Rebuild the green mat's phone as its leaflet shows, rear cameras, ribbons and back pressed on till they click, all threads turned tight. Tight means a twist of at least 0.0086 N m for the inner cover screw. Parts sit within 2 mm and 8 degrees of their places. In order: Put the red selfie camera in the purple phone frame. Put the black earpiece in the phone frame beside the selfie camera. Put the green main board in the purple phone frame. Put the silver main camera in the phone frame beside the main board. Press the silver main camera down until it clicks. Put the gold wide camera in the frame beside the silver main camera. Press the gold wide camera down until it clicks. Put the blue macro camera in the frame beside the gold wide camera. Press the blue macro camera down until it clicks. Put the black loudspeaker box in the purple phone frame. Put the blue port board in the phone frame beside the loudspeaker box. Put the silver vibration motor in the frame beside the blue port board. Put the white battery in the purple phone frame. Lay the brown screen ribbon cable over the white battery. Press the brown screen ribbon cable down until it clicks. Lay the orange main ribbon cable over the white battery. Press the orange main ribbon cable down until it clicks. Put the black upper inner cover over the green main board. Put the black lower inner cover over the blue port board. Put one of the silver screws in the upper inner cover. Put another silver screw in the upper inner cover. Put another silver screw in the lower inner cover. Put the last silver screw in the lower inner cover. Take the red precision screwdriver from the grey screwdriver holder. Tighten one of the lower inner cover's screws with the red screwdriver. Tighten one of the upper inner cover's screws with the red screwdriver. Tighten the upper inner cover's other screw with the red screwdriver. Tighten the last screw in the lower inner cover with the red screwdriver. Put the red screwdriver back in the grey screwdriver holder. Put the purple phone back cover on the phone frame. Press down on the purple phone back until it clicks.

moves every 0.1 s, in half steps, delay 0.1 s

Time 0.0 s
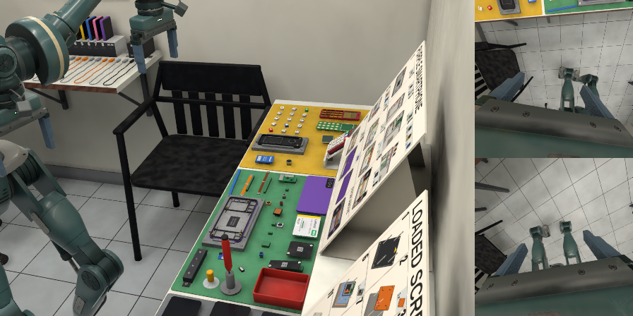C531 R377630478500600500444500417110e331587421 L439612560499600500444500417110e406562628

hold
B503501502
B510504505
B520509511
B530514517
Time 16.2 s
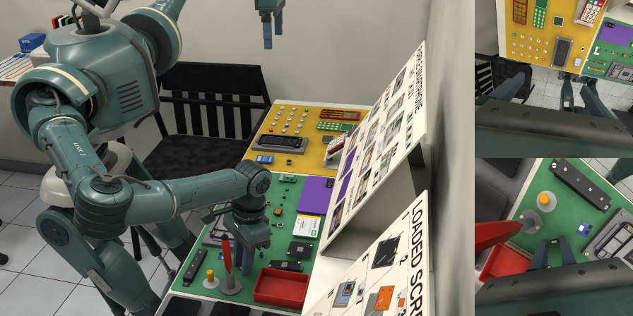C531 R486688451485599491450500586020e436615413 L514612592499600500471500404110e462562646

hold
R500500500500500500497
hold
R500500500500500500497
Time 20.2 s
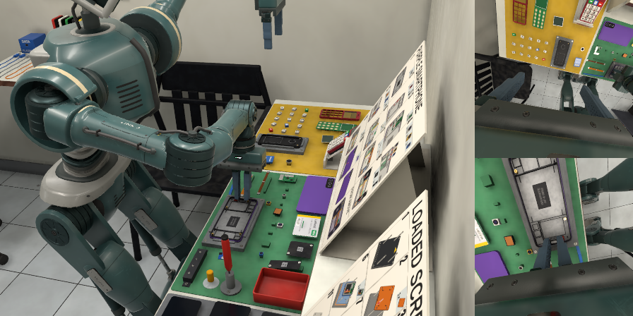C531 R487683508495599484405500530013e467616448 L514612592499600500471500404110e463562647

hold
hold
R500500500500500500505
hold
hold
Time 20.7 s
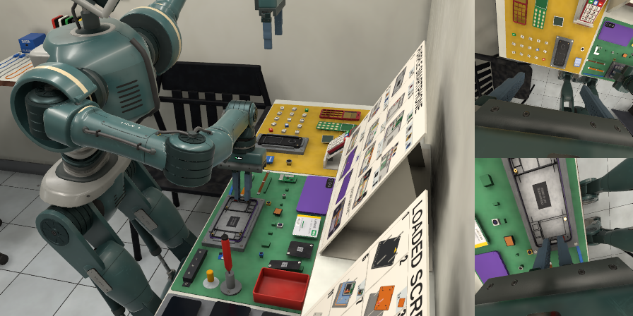C531 R488683508495599484405500530019e467616448 L514612592499600500471500404110e463562647

hold
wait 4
R502488503500498500523
R507480508500492500500
R518482515503478501500
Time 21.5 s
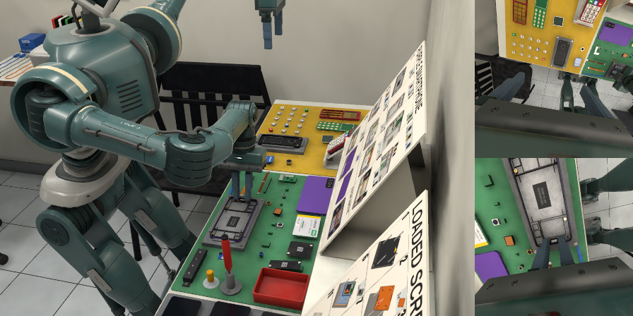C531 R488683508495599484404500529020e467616448 L514612592499600500471500404110e463562647

R528490523504462502500
R534496529505448504500
R537500534507438503500
R537500534507436503500
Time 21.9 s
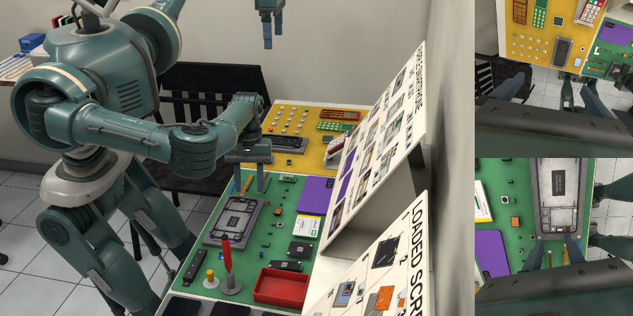C531 R493680513497599485400498504041e469614452 L514612592499600500471500404110e463562647

R537500534507436503500
R539500535507436503500
R539500535507436503500
R538500536507436503500
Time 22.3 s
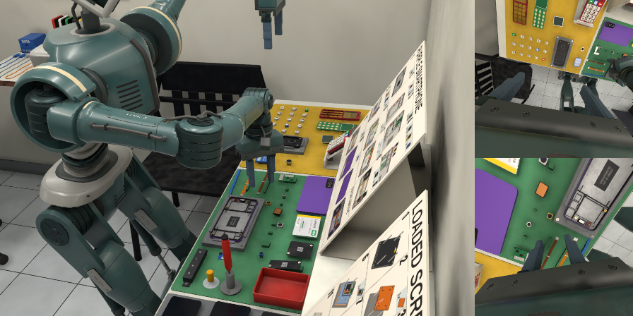C531 R501680520501599490409496458041e472613458 L514612592499600500471500404110e463562647

R537500534507436503500
R537500534507436503500
R534500533507440503500
R530500531507446503500
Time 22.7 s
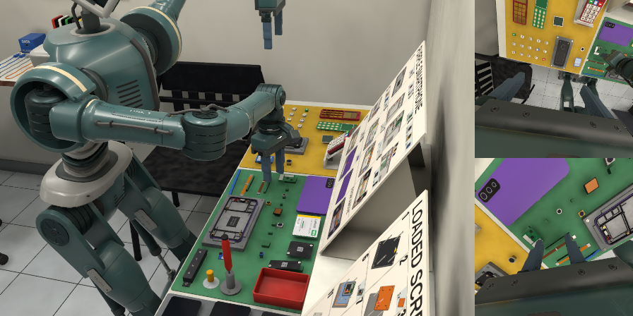C531 R510680527502600495439497421041e473613466 L514612592499600500471500404110e463562647

R526500524505452501500
R521506520504462502500
R517514518503472501500
R512518512503484501500
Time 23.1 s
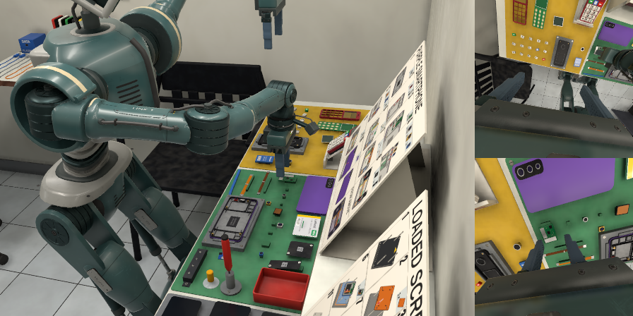C531 R516680533500600499470499405041e474614472 L514612592499600500471500404110e463562647

R508516505
hold
hold
hold
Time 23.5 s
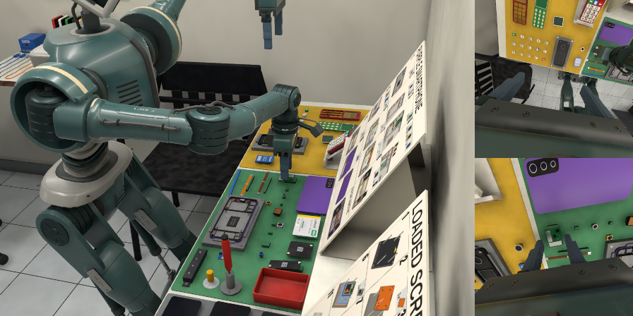C531 R517683534500600500477500403041e474616475 L514612592499600500471500404110e463562647

hold
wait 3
R500506500
R500512500500502500500
R500516500
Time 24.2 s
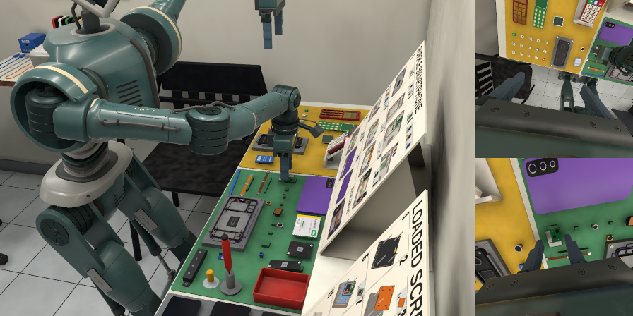C531 R517684534500600500476500403041e474616475 L514612592499600500471500404110e463562647

R502514499499502498500
R502510499
R500508500
hold
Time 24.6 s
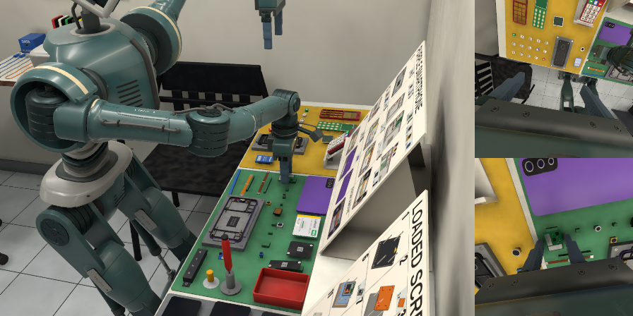C531 R517687534501600500475500403041e474617475 L514612592499600500471500404110e463562647

hold
hold
R500500500502500499497
hold
R501500497500500500497
